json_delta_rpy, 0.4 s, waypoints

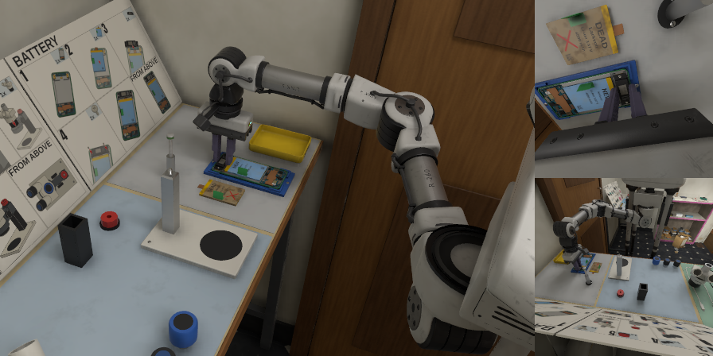R 790 -257 889, 0 -1 -100, 98 19 0, 19. Base. Camera 281 562 1577, 34 -72 -61, -86 -50 10

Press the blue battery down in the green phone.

{"arm": {"position": {"x": -0.1, "y": 0.0, "z": 7.5}, "rotation": {"roll": 0.1, "pitch": 0.0, "yaw": 0.0}, "grip": 0.26}}
